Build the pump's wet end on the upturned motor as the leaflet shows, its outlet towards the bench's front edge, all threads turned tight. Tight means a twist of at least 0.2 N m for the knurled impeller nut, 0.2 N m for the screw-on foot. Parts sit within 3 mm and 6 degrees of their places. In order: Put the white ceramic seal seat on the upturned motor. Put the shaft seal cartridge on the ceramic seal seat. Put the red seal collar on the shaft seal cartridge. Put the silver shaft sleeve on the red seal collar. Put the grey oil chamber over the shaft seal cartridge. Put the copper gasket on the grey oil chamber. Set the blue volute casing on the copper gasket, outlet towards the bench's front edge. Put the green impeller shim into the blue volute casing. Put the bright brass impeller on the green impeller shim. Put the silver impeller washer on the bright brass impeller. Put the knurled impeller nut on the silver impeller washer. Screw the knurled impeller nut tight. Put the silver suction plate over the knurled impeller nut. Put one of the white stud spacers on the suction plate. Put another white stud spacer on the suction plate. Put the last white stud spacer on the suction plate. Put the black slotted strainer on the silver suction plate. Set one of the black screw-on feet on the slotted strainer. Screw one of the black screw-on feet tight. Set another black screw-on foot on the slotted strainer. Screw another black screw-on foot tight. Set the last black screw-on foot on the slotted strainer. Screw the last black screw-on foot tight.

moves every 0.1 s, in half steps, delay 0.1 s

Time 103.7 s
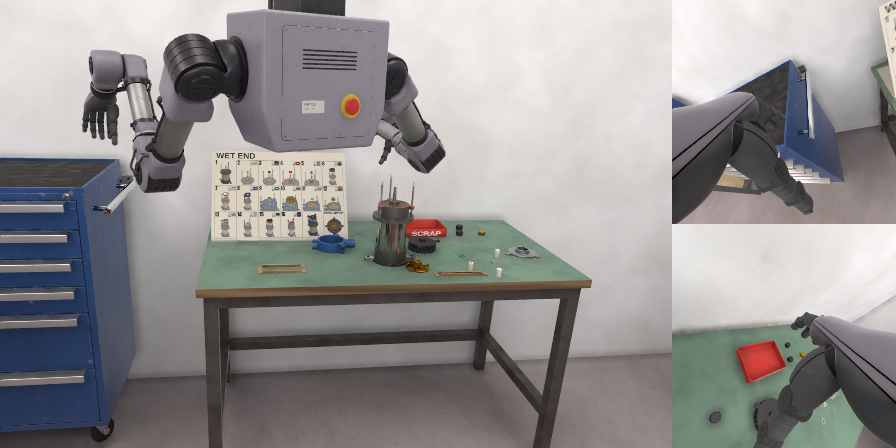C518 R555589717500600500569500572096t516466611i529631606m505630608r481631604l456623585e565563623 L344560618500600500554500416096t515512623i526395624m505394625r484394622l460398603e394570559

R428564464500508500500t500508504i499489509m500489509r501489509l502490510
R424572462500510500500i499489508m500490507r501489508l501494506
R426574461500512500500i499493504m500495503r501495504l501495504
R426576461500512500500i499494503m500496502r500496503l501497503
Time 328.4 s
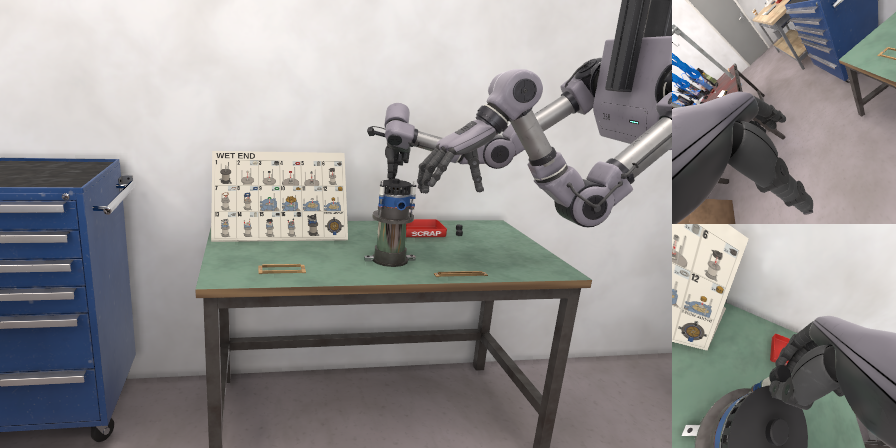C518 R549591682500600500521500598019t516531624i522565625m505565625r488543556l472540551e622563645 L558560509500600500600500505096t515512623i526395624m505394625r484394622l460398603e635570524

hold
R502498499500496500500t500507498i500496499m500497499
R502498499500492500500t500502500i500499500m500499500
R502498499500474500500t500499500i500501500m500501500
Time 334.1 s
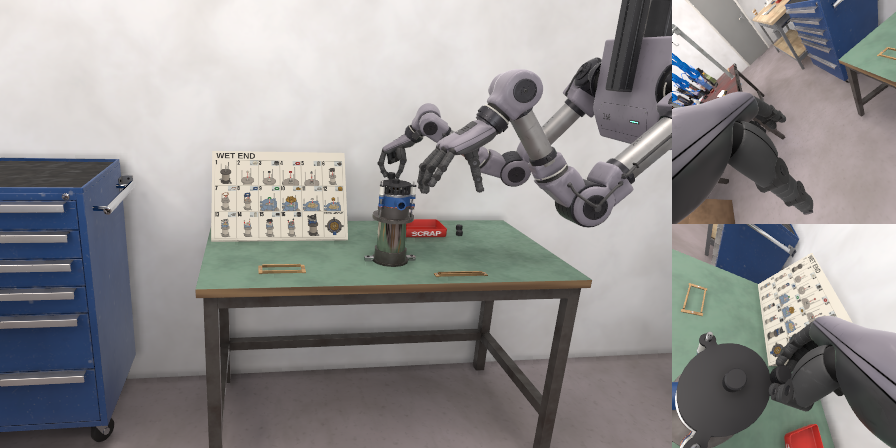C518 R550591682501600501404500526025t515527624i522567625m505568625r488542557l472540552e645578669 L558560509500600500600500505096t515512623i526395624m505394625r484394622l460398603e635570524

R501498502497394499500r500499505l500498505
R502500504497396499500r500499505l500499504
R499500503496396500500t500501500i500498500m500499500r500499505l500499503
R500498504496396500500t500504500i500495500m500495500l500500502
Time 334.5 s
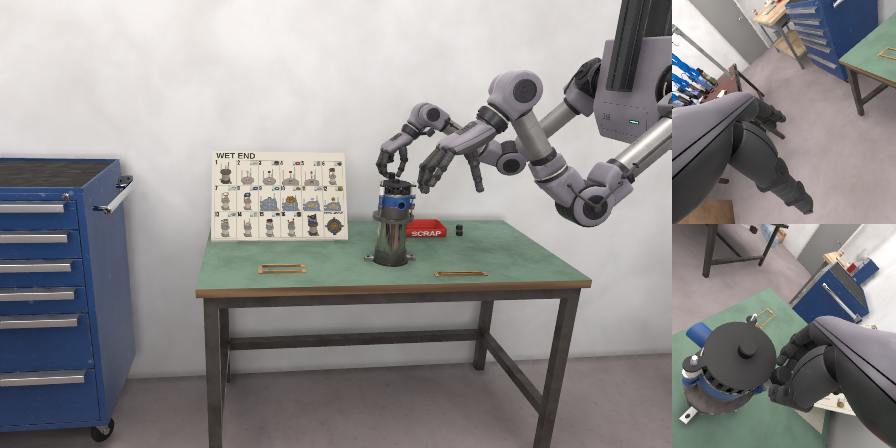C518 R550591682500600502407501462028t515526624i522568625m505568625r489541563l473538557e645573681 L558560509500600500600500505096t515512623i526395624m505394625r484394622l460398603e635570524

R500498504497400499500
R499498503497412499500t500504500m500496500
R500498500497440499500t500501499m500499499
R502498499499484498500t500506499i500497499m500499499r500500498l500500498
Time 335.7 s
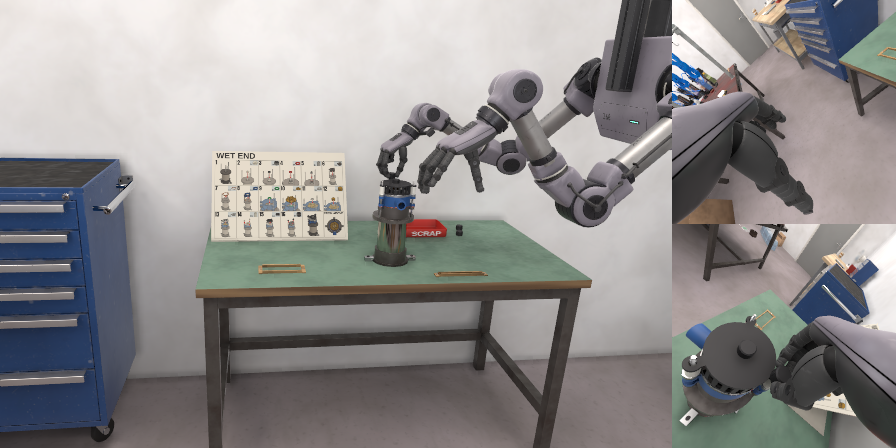C518 R550591682500600500402500480019t515530624i522564625m505565625r489540560l473538555e647575679 L558560509500600500600500505096t515512623i526395624m505394625r484394622l460398603e635570524

R500500500502606499500t502510498l500501498
R498500501501604497500t502509498r500501498l500501498
R500500500503606496500
R500502500503606496500
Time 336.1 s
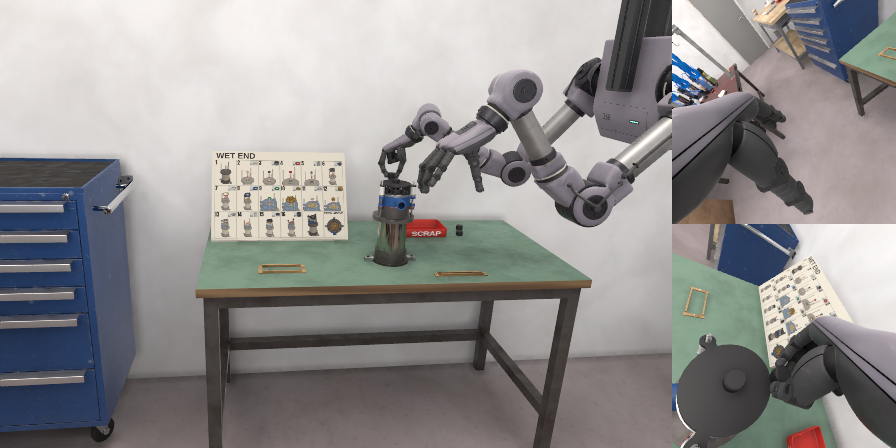C518 R549591682499600499419500559019t515530624i522564625m505565625r488541557l472539552e641579656 L558560509500600500600500505096t515512623i526395624m505394625r484394622l460398603e635570524

R499502498503606496500m500495498r500501499l500501499
R500500500501606497500
R500500500501602497500
R500500500501588497500
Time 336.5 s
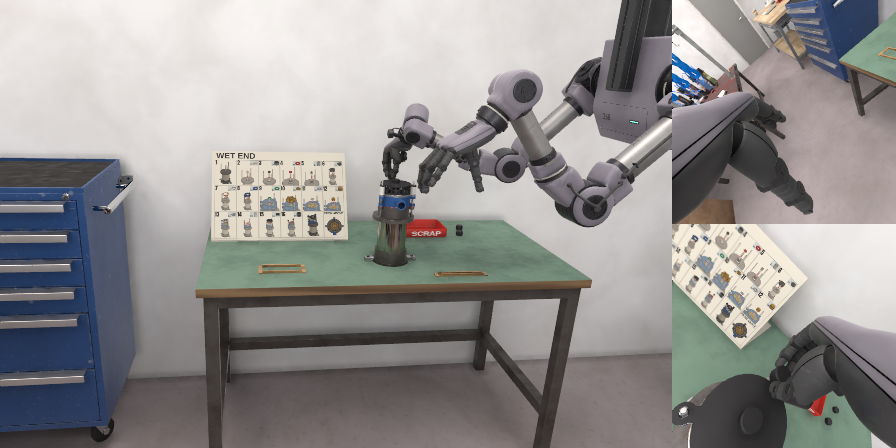C518 R549591682499600499472501596019t516530624i522564625m505564625r488542556l472540551e632573648 L558560509500600500600500505096t515512623i526395624m505394625r484394622l460398603e635570525

R502500499502564499500
R502500499502536499500
Rt500508498i500495499m500496499
R502500499499502498500t500509497i500495498
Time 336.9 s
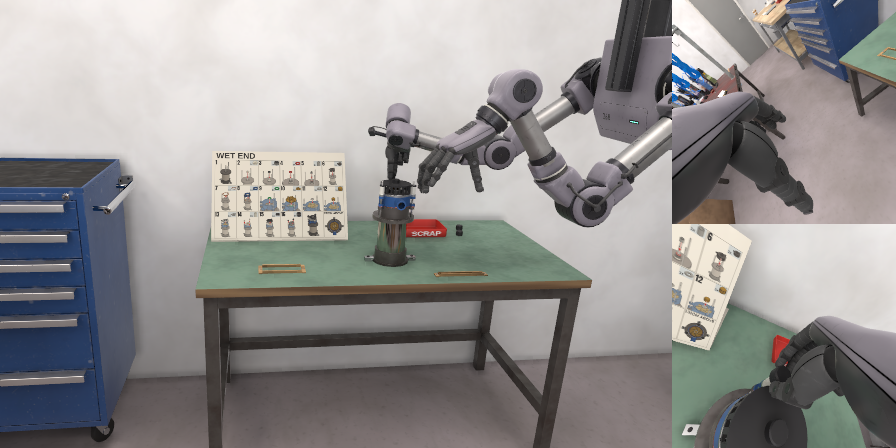C518 R549591682500600500520500598019t516530624i522564625m505564625r488543556l472540551e622563645 L558560509500600500600500505096t515512623i526395624m505394625r484394622l460398603e635570525

Rt500510497i500494498
Rt500507498i500496499m500496499
R502500499500498500500t500502500i500498500m500499500
R502500499500492500500t500499500i500500501m500501500
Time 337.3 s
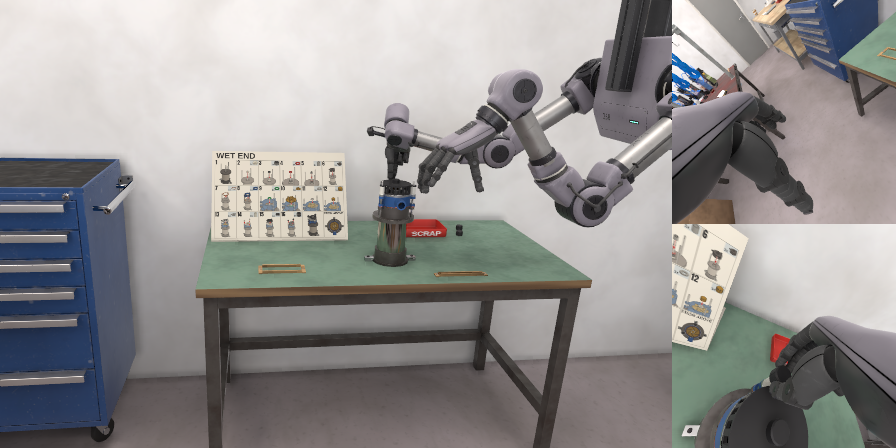C518 R549591682500600500521500598020t516530624i522564625m505565625r488543556l472540551e622563645 L558560509500600500600500505096t515512623i526395624m505394625r484394622l460398603e635570524

R502500499500474500500i500501500
R501502497499450498500t500499500
R502502499499426498500t500499500i500501500m500501500
R502502499500406500500t500497500i500503500m500503500
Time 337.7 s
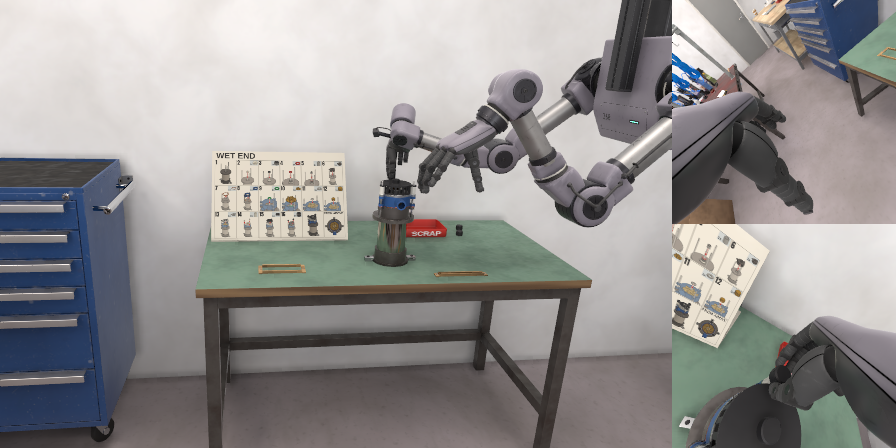C518 R549591682501600500497500600023t516528624i522566626m505566625r488543556l472540551e625567645 L558560509500600500600500505096t515512623i526395624m505394625r484394622l460398603e635570524

R502500499499398503500t500498500
R503500501498394501500
R501498502500396500500t500499500r500498504l500498504
R501498502500394500500r500497506l500499504
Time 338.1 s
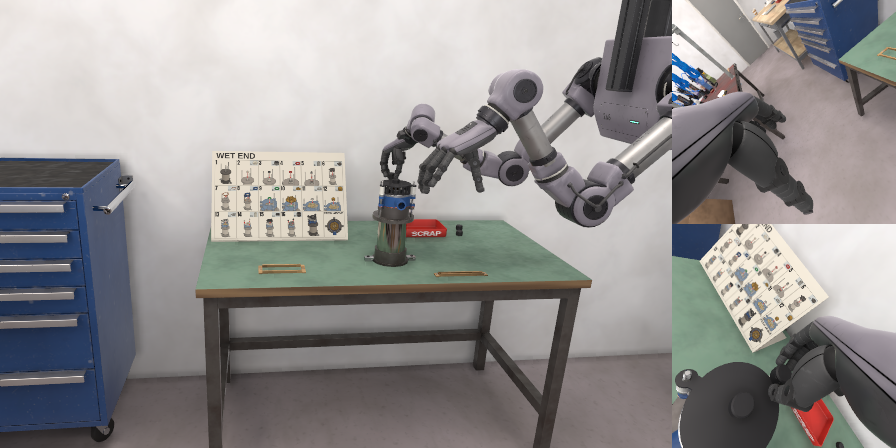C518 R549591682501600501425500566028t516526624i522569626m505569625r488542557l472540551e640578655 L558560509500600500600500505096t515512623i526395624m505394625r484394622l460398603e635570524

R502500499498396501500t499499500r500498508l500499504
R503500501498396501500l500499505
R501498502498394501500r500500504
R501498502496396500500l500499504
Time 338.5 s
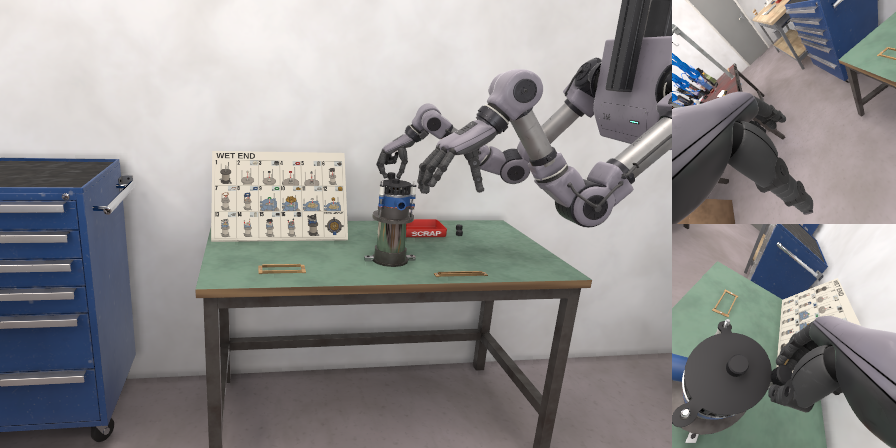C518 R550592682501600502400500507028t515525624i522569626m505569625r489540564l473538557e646578669 L558560509500600500600500505096t515512623i526395624m505394625r484394622l460398603e635570524

R499498503496396500500
R500498504497394499500t500501500i500496499m500498500
R500498504497396499500t500505500i499494499m500495500
R499498503497400499500m500495500
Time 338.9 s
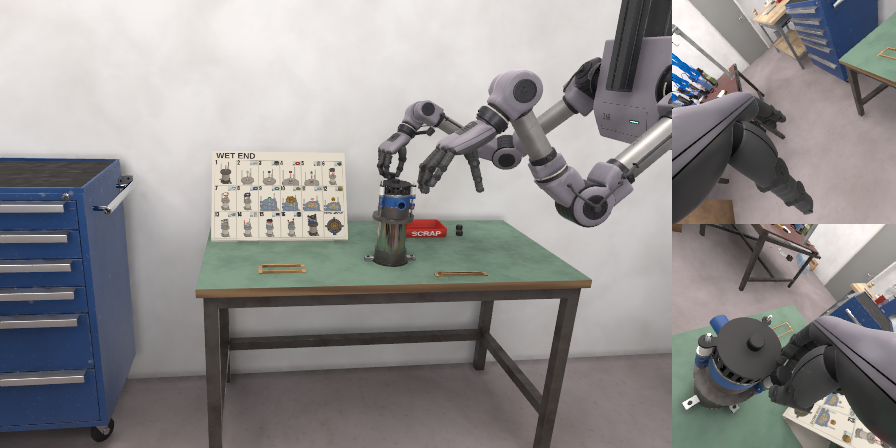C518 R550591682500600502422501438027t515526624i522567625m505568625r489540566l473538560e644570683 L558560509500600500600500505096t515512623i526395624m505394625r484394622l460398603e635570524

R498498501496414500500t500504500i500497500m500496500
R500498500497438499500t500502499i500499499m500499499l500500499
R502498499499484498500t500507498i500497499m500498498r500501498l500500498
R500498500500532500500t501510497i500496499m500496498r500500497l500500497
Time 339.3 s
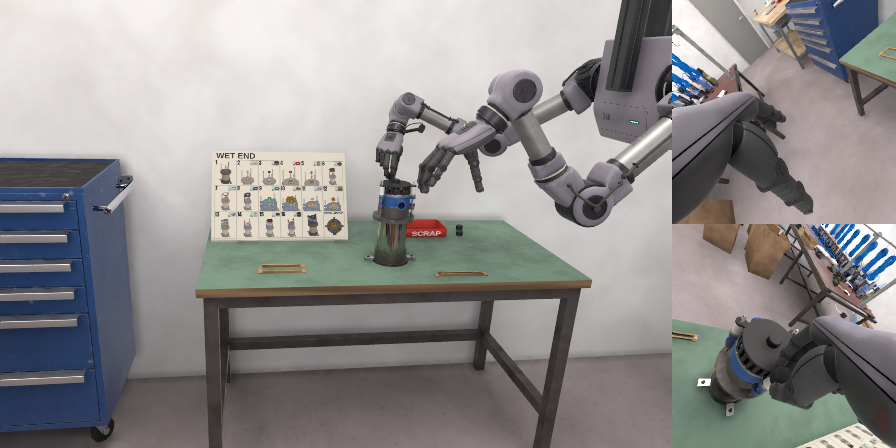C518 R550591682499600500464500407021t515528624i522564625m505565625r489540566l473538559e631559682 L558560509500600500600500505096t515512623i526395624m505394625r484394622l460398603e635570525

R502500499500572500500
R500500500500596500500t501511497i500495499m500495499r500500497l500500498
R499500498500606500500r500500497l500500498
R499500498500606500500l500500498
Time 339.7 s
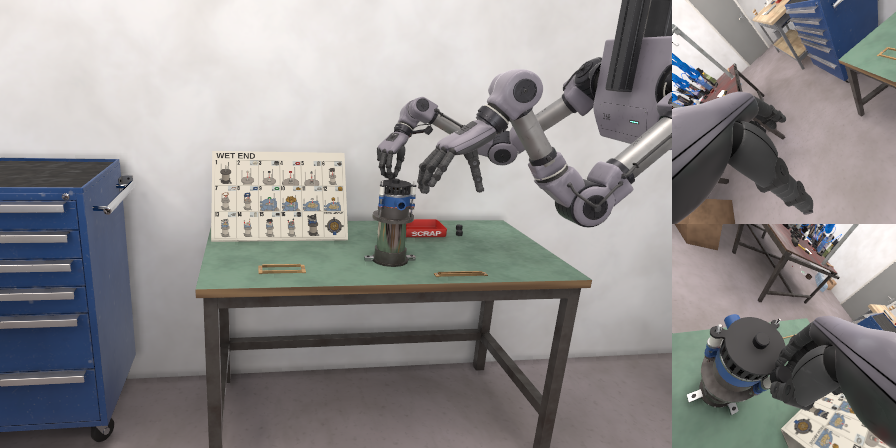C518 R550591682500600500422500437019t515530624i522564625m505565625r489540562l473538556e640566685 L558560509500600500600500505096t515512623i526395624m505394625r484394622l460398603e635570524

R499500498501606502500r500500497l500500498
R499500498501604502500
R499500498500604500500r500501497l500501498
R500500500502608499500
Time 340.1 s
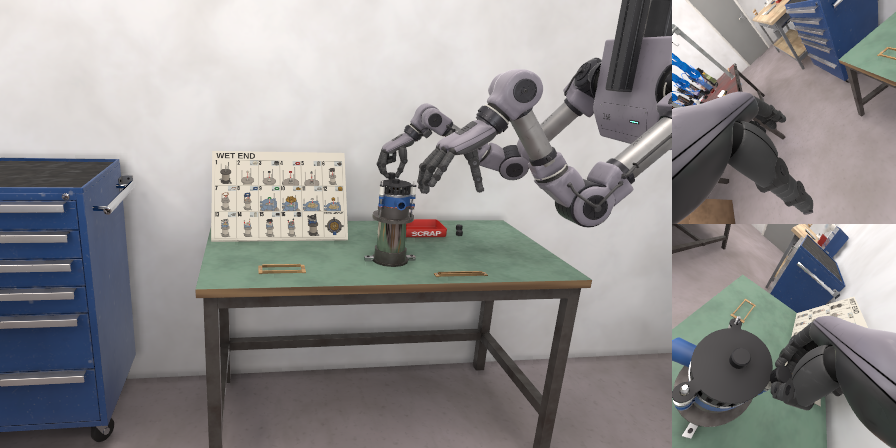C518 R550591682499600499400499507019t514530624i522564625m505565625r489540558l473538554e647577675 L558560509500600500600500505096t515512623i526395624m505394625r484394622l460398603e635570524

R500500500502606499500
R500500500503608496500r500501499l500501498
R498500501503606496500
R500500500503606496500
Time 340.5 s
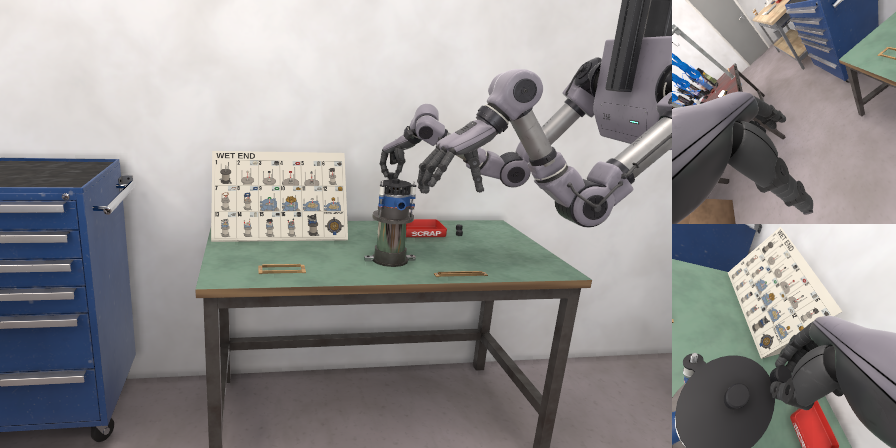C518 R549591682500600499432500573019t515530624i522564625m505565625r488541557l473539552e641579656 L558560509500600500600500505096t515512623i526395624m505394625r484394622l460398603e635570524

R500500500502606499500r500501499l500501499
R500500500501604497500
R500500500501588497500
R502500499501566497500
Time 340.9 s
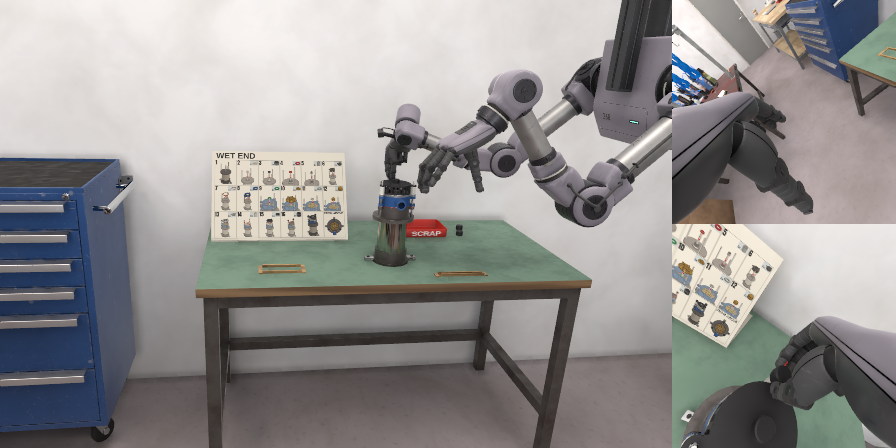C518 R549591682500600500498500600019t515530624i522564625m505564625r488543556l472540551e628570646 L558560509500600500600500505096t515512623i526395624m505394625r484394622l460398603e635570525

R502500499502536499500
R502500499500514500500
hold
R502500499499500498500
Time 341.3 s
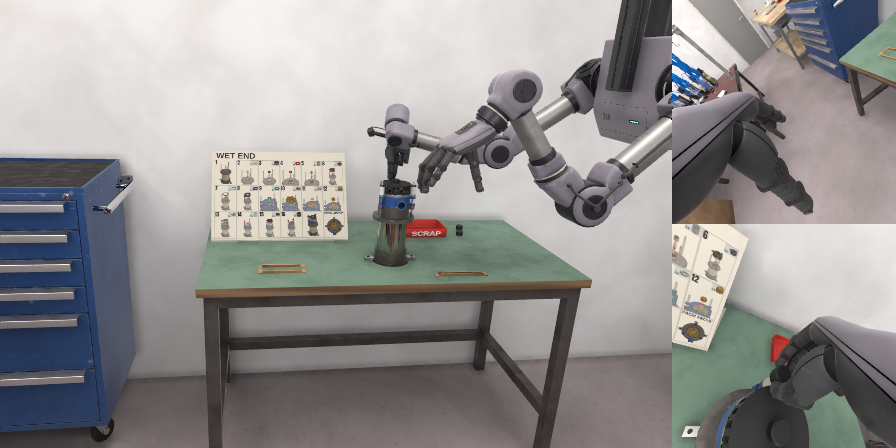C518 R549591682500600501521500598019t515530624i522564625m505564625r488543556l472540550e622563645 L558560509500600500600500505096t515512623i526395624m505394625r484394622l460398603e635570524

hold
hold
R502500499500496500500t501507499i500496499m500496499
R502500499498492501500t500502500i500499500m500499500
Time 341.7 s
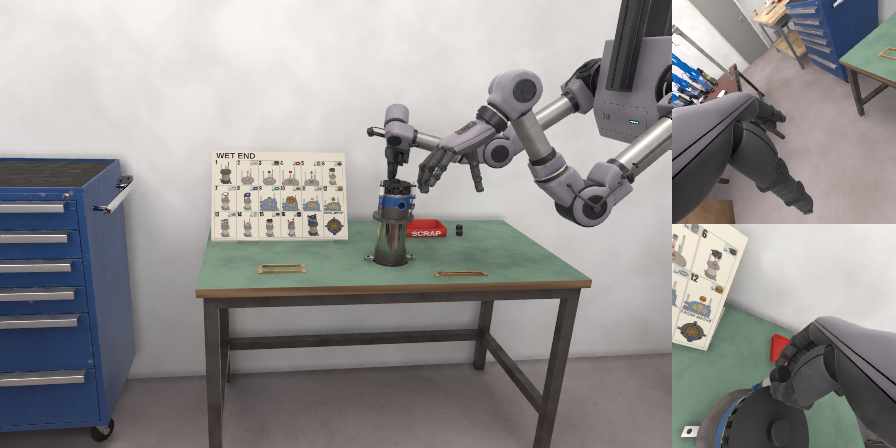C518 R549591682500600501521499598019t515530624i522564625m505564625r488543556l472540550e622563645 L558560509500600500600500505096t515512623i526395624m505394625r484394622l460398603e635570524

R502500499497474499500t500499500i500501500m500501500
R502500499499452498500
R501500497500424500500i500501500m500501500
R502502499500406500500t500499500i500501500m500501500
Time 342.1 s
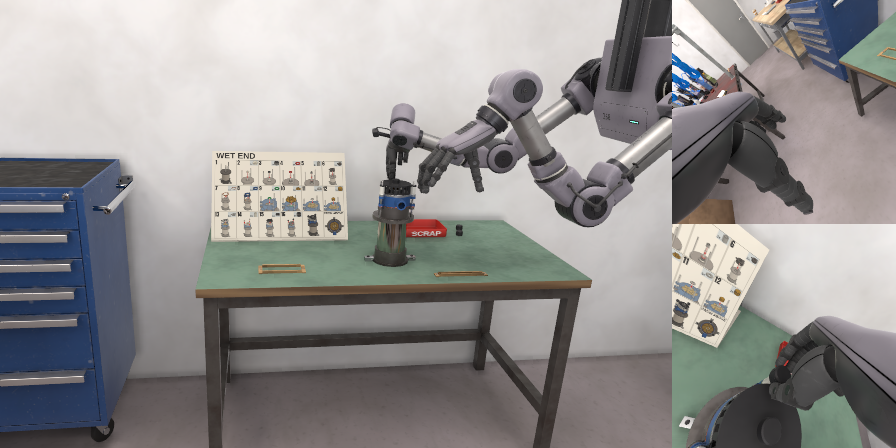C518 R549591682501600500498500600023t515528624i522566625m505566626r488543556l472540550e625566645 L558560509500600500600500505096t515512623i526395624m505394625r484394622l460398603e635570524

R502500499500396500500t500498500i500502500m500502500
R502500499500396500500m500502500
R502498499498396501500m500502500r500500501l500500501
R503500501498396501500r500499502l500499502
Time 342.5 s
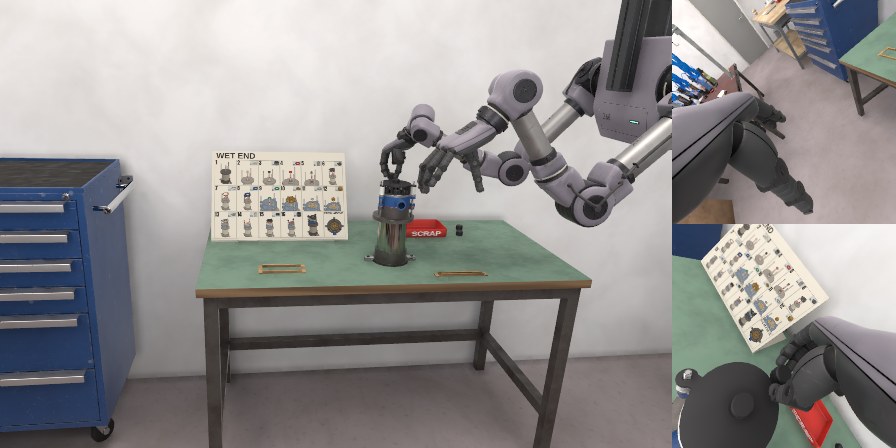C518 R549592682501600501432500574026t515527624i522568626m505568626r488543556l472540550e637577652 L558560509500600500600500505096t515512623i526395624m505394625r484394622l460398603e635570524

R502498504498394501500t500499500r500499505l500499504
R501500502498396501500r500498506l500499504
R501498502498394501500r500498506l500499505
R501500502497398499500r500499505l500499504
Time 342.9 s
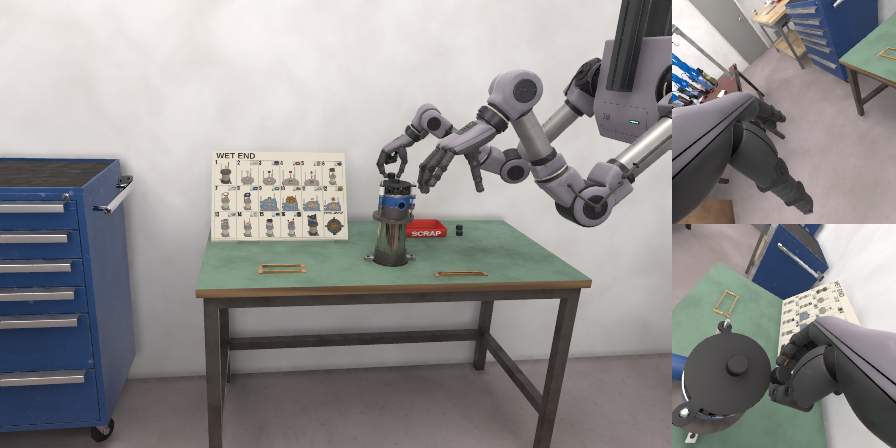C518 R550592682501600502400500507027t515526624i522568626m505569626r489541561l473539555e646578669 L558560509500600500600500505096t515512623i526395624m505394625r484394622l460398603e635570524

R501500502496396500500r500500504l500499504
R499498503496396500500t500501501i500498500m500497500
R500498504497396499500t500504501i500495500m500494500
R500498504497398499500t500504500
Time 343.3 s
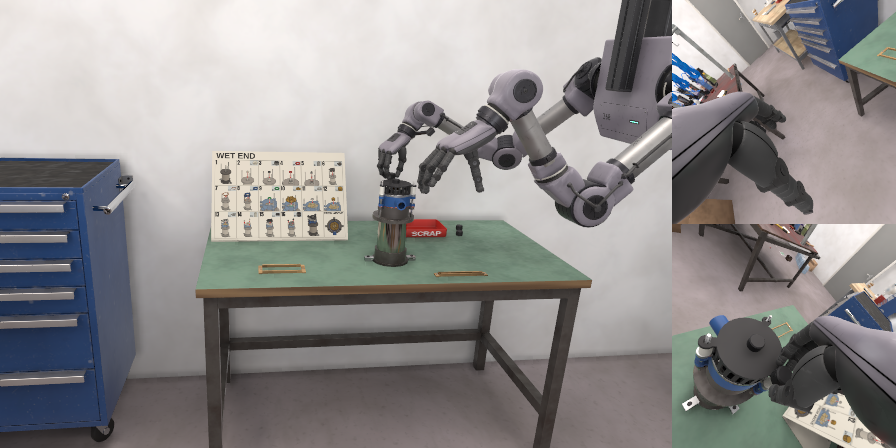C518 R550592682500600501422501438026t515526625i522567626m505567626r489540566l473538559e644570683 L558560509500600500600500505096t515512623i526395624m505394625r484394622l460398603e635570524

R499498503497414499500t500504499i500498499m500497499
R500498500497440499500i500498499m500498499
R502498499499486498500i500497500m500498499
R502498499500534500500t500504499i500498500m500497499
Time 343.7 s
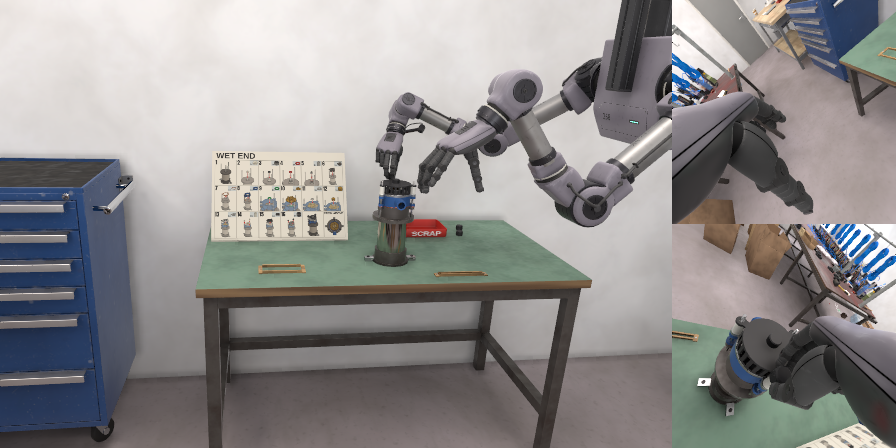C518 R550591682499600500464500407021t515528624i522565625m505564626r489540566l473538559e631559682 L558560509500600500600500505096t515512623i526395624m505394625r484394622l460398603e635570524

R502500499500572500500t500509498i500497499m500495498r500500498l500500498
R500500500500594500500t501513497i500495498m500493497r500500497
R500500500500604500500t502512497l500500497
R499500498500606500500r500500497
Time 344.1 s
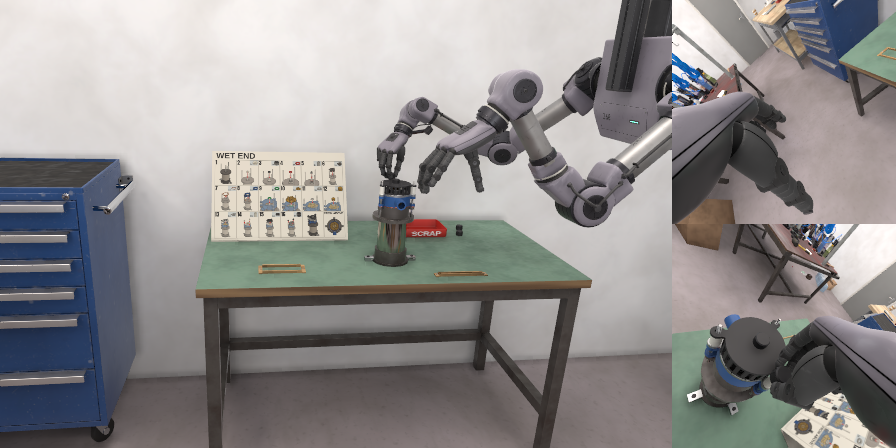C518 R550591682500600500422500437019t514530624i522564625m505564626r489540564l473538558e640566685 L558560509500600500600500505096t515512623i526395624m505394625r484394622l460398603e635570524

R499500498501606502500r500500497l500500498
R499500498501604502500t502510497l500500498
R499500498501606502500r500500497l500500498
R499500498502606499500
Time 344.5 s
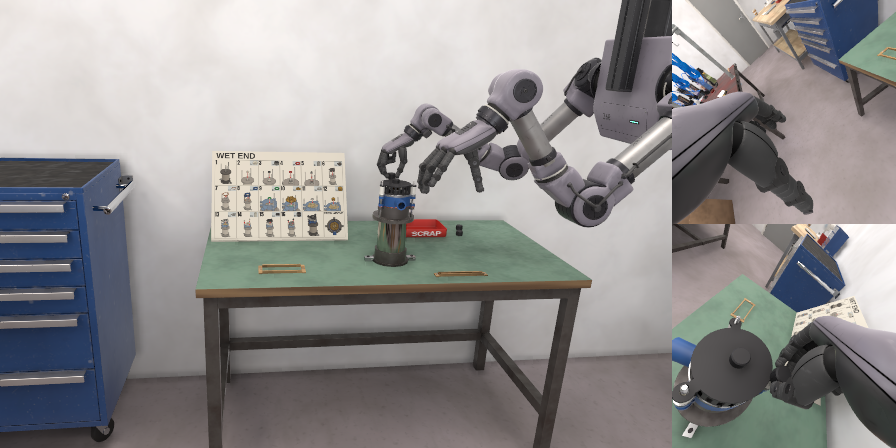C518 R550591682500600500400500507019t515530624i522564625m505564625r489540561l473538555e647577675 L558560509500600500600500505096t515512623i526395624m505394625r484394622l460398603e635570524

R499500498502606499500i500494498r500501497l500501498
R500500500502604499500
R500500500501606497500
R499500498501606497500r500501498l500501498
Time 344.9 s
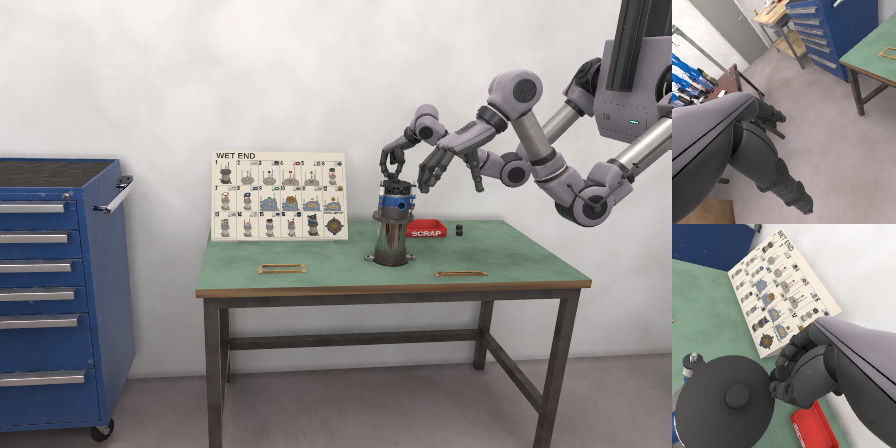C518 R549592682499600499432500573019t516530624i522564625m505564625r488541557l473539553e641579656 L558560509500600500600500505096t515512623i526395624m505394625r484394622l460398603e635570524

R499500498503606496500
R500500500503604496500
R500500500502588499500
R502498499502568499500
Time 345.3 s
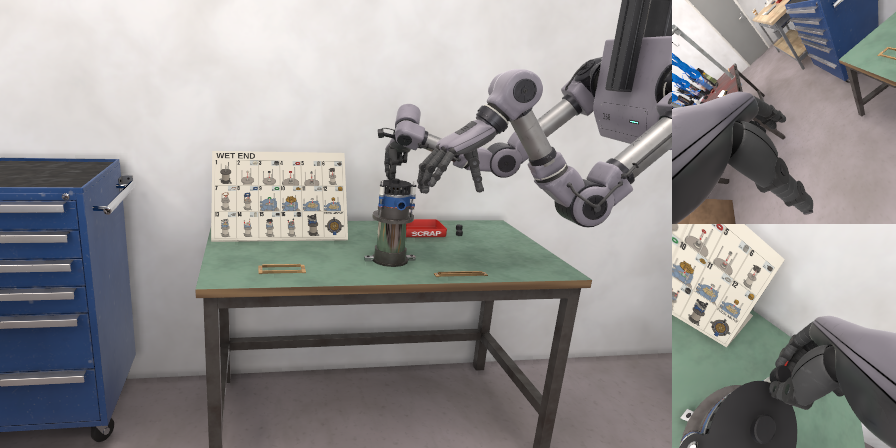C518 R549592682500600500498500600019t516530624i522564625m505564625r488542556l472540551e628570646 L558560509500600500600500505096t515512623i526395624m505394625r484394622l460398603e635570525

R502498499501536497500
R502498499499514498500
hold
hold
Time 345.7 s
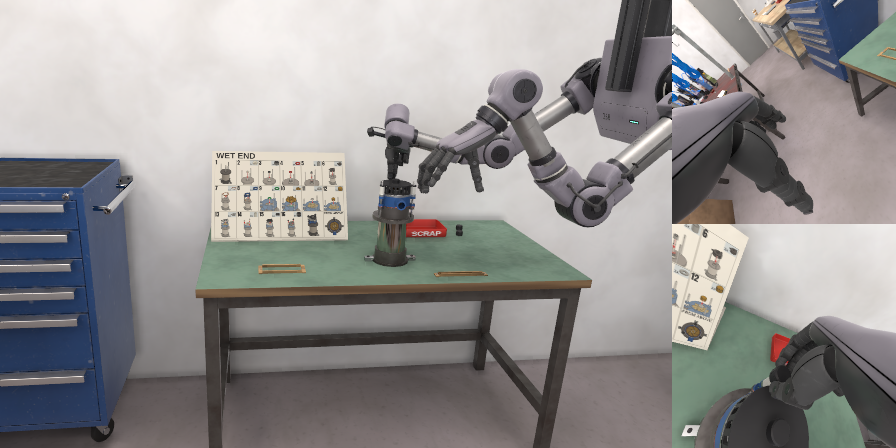C518 R549592682500600500521500598019t516530624i522564625m505564625r488542556l472540551e622563645 L558560509500600500600500505096t515512623i526395624m505394625r484394622l460398603e635570524

R501498497500496500500t500508498i500496499m500495498r500501500l500501500
R501498497500492500500t500503500i500499500m500498500r500501500l500501500
R501498497499474498500t500499500i500501500m500501500r500499500l500499500
R501500497499452498500r500499500l500499500
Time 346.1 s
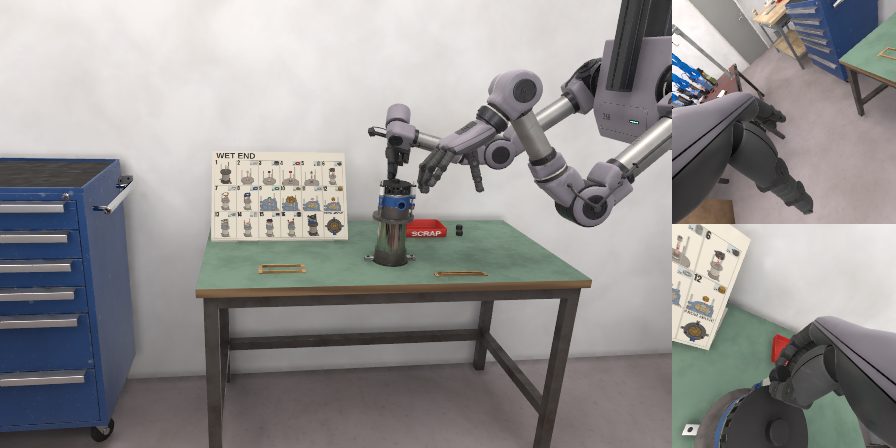C518 R549591682500600500514500599021t516529624i522566625m505565626r488543556l472540551e623565645 L558560509500600500600500505096t515512623i526395624m505394625r484394622l460398603e635570524

R502500499500424500500m500501499
R502500499500406500500t500499500i500500499
R502500499500396500500t500498500i500501500m500502500
R500500500500396500500i500501500
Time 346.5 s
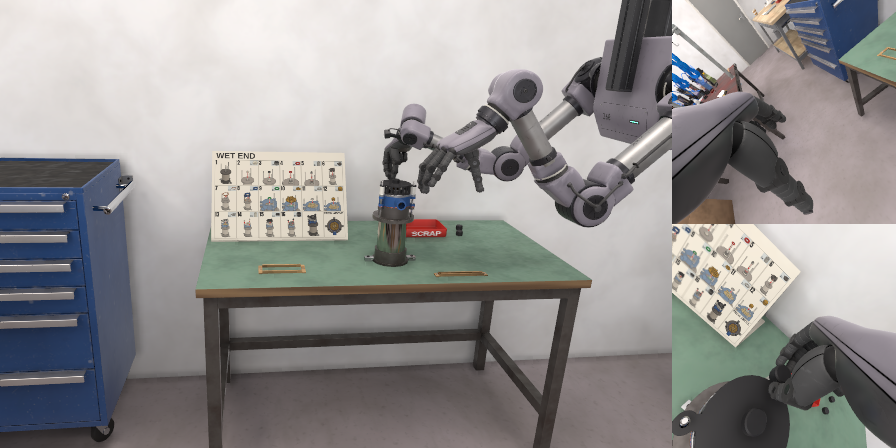C518 R549591682501600500463500593023t516529624i522567625m505566625r488542556l472539551e631573647 L558560509500600500600500505096t515512623i526395624m505394625r484394622l460398603e635570524

R500500500501396502500t500498500i500501500
R503500501498394501500r500500501
R503500501498396501500t499499500m500501500r500499504l500499503
R501498502498394501500r500499505l500499504
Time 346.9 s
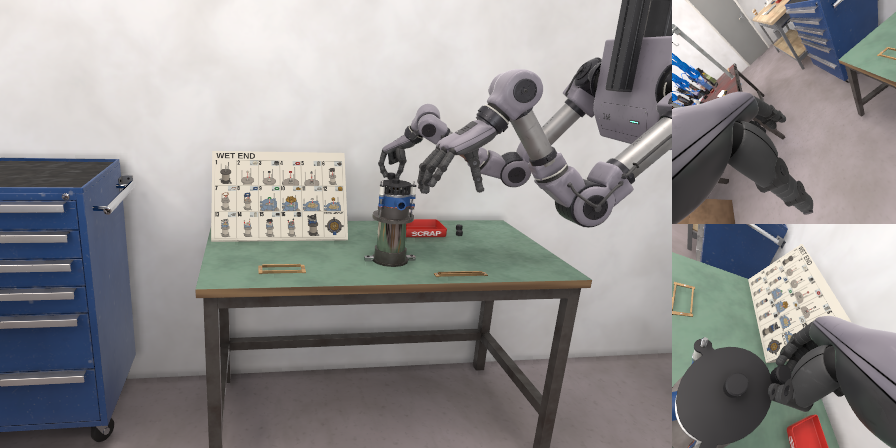C518 R550592682501600501410500543026t516526624i522568625m505568625r488542556l472539551e642579659 L558560509500600500600500505096t515512623i526395624m505394625r484394622l460398603e635570524

R501500502498396501500r500499505l500499505
R502500504497396499500r500499505l500499505
R502500504497394499500r500499505
R500498504497396499500t500501501m500498500r500500504l500500503
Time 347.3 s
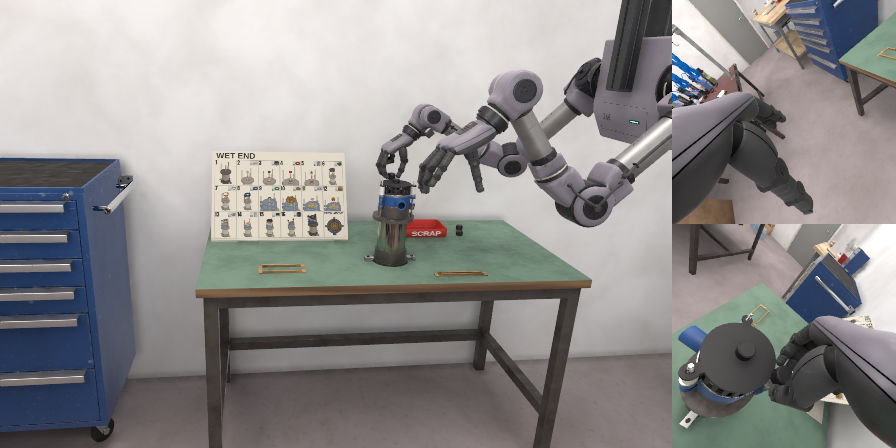C518 R550592682500600502404501470027t515526624i522568625m505569625r489540563l473538557e647575678 L558560509500600500600500505096t515512623i526395624m505394625r484394622l460398603e635570524

R499498503497396499500t500504501i500497501m500495500
R499498503497398499500t500505500m500495500r500500501l500500501
R499498503497412499500i500496501
R500500500497438499500t500504499i500499499m500498499
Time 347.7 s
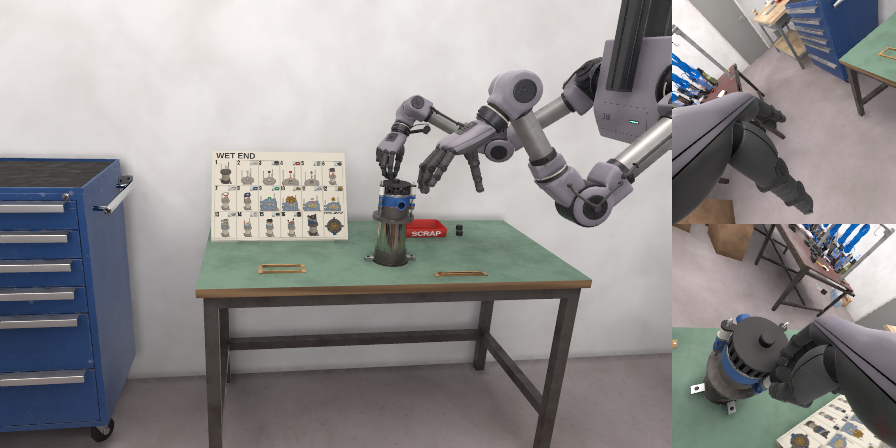C518 R550591683499600501454500411021t516529625i522566626m505565626r489540566l473538559e634561683 L558560509500600500600500505096t515512623i526395624m505394625r484394622l460398603e635570524

R502500499499486498500t500508497i500498498m500497498r500500498l500500498
R502500499499532498500t500509497m500497498r500500497
R502500499500572500500t500507498i500499500m500498499l500500497
R501500497500594500500t501507498m500497499r500500497
